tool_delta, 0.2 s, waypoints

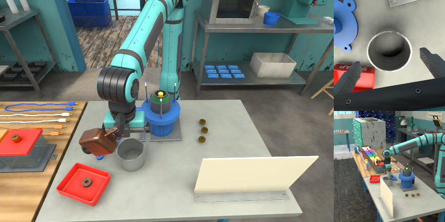R -114 478 379, 0 100 0, 100 0 4, 110. Camera 582, 1 66 75, 100 -2 0

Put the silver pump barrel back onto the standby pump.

R500500510
